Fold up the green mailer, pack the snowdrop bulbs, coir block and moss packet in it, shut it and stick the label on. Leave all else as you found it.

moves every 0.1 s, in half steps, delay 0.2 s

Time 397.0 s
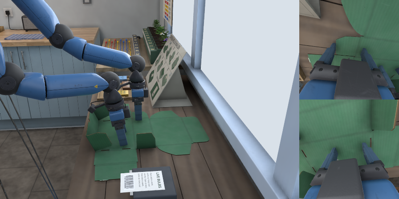C524 R473646483517599502511500401080e396571445 L486647531501600495507495400081e412559537

L503498495499502479500
L504498493499500479500
L508500494500490485500
L510500494498484493500
L508494492490490498500
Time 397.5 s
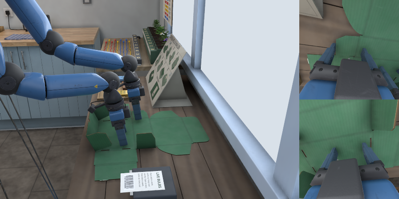C524 R473646483517599502511500401080e396571445 L486645531516599497508496400082e401566536

L504484491484498498500
L503474488477504494500
L502468484473506491500
L503466480471506491500
L503466474470508488500
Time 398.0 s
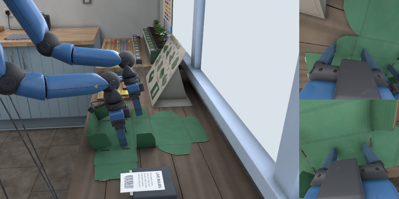C524 R473646483517599502511500401080e396571445 L486641531521597486512484402082e397568538

L504466468472510489500
L503468464474510489500
L508476459475510492500
L511486455476510496500
L512496452476510498500
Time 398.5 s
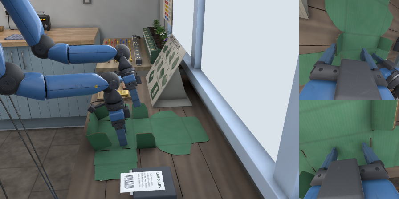C524 R473646483517599502511500401080e396570445 L486631522529588462501460409080e391570540

L510504451478508498500
L508514454484504500500
L506524460492502500500
L506528469
L508528477
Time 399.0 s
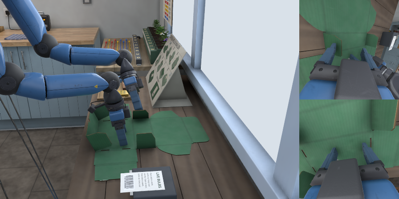C524 R473646483517599502511500401080e396570445 L488631510528579445494444417080e394569540

L506524485
L506520491
L505514497
L504506499
L503490503506498501500
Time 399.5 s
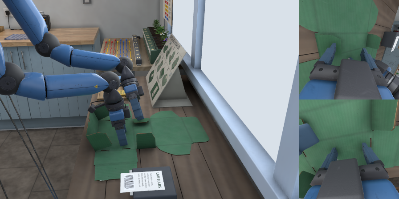C524 R473646483517599502511500401080e396570445 L489637505528578444494444418080e396568538

L504474509514496502500
L503462519520494503500
L505456530524494504500
L504452532526492505500
L505456530526492505500
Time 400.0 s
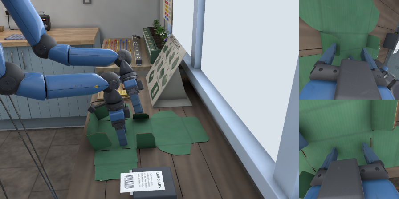C524 R473646483517599502511500401080e396570445 L488630508529585455498454411080e394569537

L506476518516496502500
L507494506
hold
hold
hold
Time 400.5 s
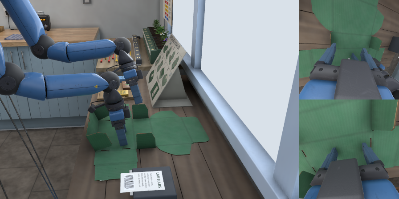C524 R473646483517599502511500401080e396570445 L488622513529591469502467406080e392570536

hold
hold
R500530500 L504504509512534501514
R500536500 L502504517523568500500
R500538498 L503504519525580500500
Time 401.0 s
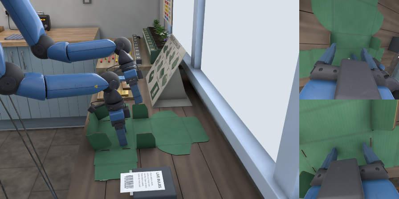C524 R473646483517599502511500401080e396570445 L488622513527591469499468405080e393570536

L507506520525580500500
L509508523527580501500
L509514523527578501500
L510524525527578501500
L510534527525580500500
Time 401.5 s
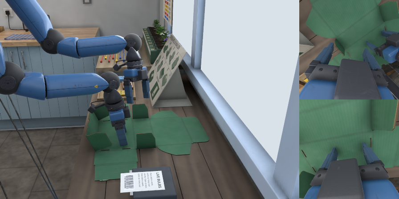C524 R473646483517599502511500401080e396570446 L488622518508597479432490427094e403564536

L509548529525576500500
L511558528523566500500
L508568517514542502500
L502572507506516501500
L496548501
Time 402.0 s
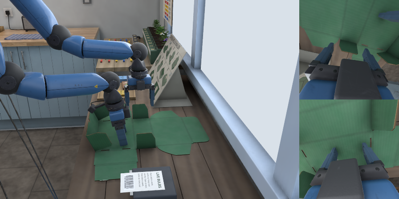C524 R473646483516599502511500401080e396570446 L488633525500600499401500485094e411560533

L490518499500500500500
L486504498
L488500499
L488496499
L486492498
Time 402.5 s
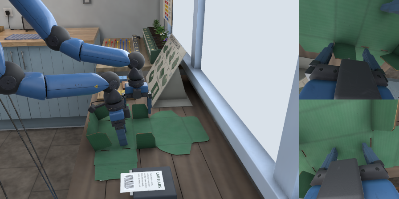C524 R473646483516599502511500401080e396570446 L485640525501600500401501489094e410560533

L482486497499500506500
L478482498499500510500
L471480499498500514500
L468482498498500516500
L461484498497500518500
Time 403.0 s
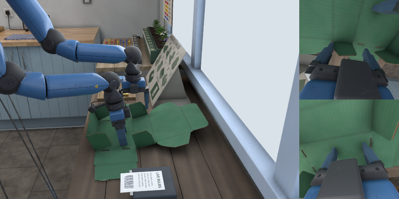C524 R473646483516599502511500401080e396570446 L482634525500600500401500489094e404564533

L457486497499500518500
L455492497499500520500
L452498496499500520500
L452504496497500518500
L452512496498500516500
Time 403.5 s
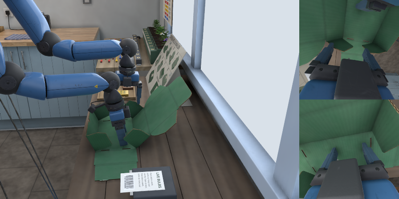C524 R473646483516599502511500401080e396570446 L472627524491600499401491489094e400566533

L453520496498500514500
L455526497
L469530498500500502500
L485528500500498494500
L498524501
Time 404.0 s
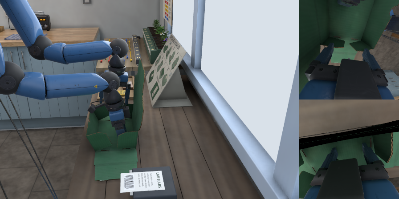C524 R473646483517599502511500401080e396570446 L460627522486599499402486489094e391570534

L502520500501500504500
hold
L502520500499500504500
L506520501500500502472
L516524502500500494500
